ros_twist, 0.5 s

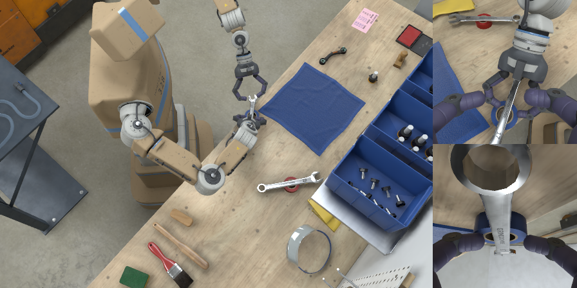R 436 -102 21, 15 65 -75, -97 24 1, 39, tips 0 -29 130, 0 27 130. L 438 -99 173, 13 -73 -67, -98 -18 1, 39, tips 0 28 130, 0 -28 131. Camera 314 -850 1609, -2 37 -93, 100 -7 -5

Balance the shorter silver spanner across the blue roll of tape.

right_twist: {linear: {x: 0.001, y: -0.001, z: 0.046}, angular: {x: 0.00, y: 0.00, z: 0.00}}
right_gripper: {position: 0.036}
right_thumb: {thumb_x: 0.000, thumb_y: 0.001, thumb_z: 0.000}
right_index: {index_x: 0.000, index_y: -0.001, index_z: 0.002}
left_twist: {linear: {x: -0.010, y: 0.057, z: 0.021}, angular: {x: 0.00, y: 0.00, z: 0.00}}
left_gripper: {position: 0.039}
left_thumb: {thumb_x: 0.000, thumb_y: 0.000, thumb_z: 0.000}
left_index: {index_x: 0.000, index_y: 0.000, index_z: 0.000}
